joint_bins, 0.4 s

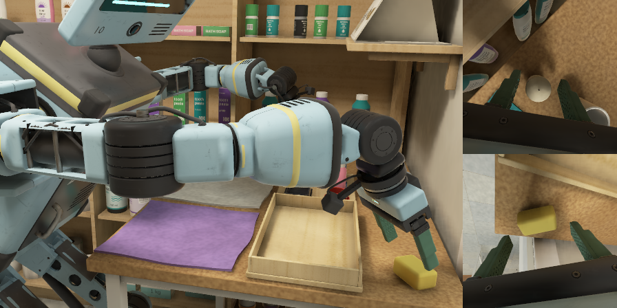R joints 131 26 -94 58 -86 64 2, 756 -185 61, 40 23 -89, -50 86 0, 86. L joints 143 79 -106 102 -106 76 56, 547 528 44, 36 21 -91, 52 -85 1, 56. Torso joints 272. Base. Camera 620 -892 397, -20 94 -27, 98 22 2

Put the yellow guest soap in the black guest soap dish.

123 122 128 118 128 125 123 193 128 128 128 128 128 128 128 130 128 128 128 128
